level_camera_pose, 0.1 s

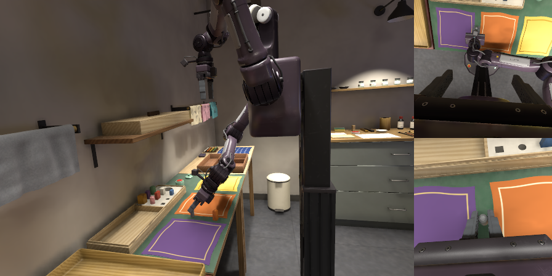R -103 474 972, -62 76 17, 26 0 97, 16. L 2 -7 994, 0 100 0, 27 0 96, 110. Base. Camera 519, -1 17 99, 100 7 0
R474619493438576517526500597016 L500498499500600500527500596110 B500500500

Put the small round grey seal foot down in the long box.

R474612493438576517526500597000
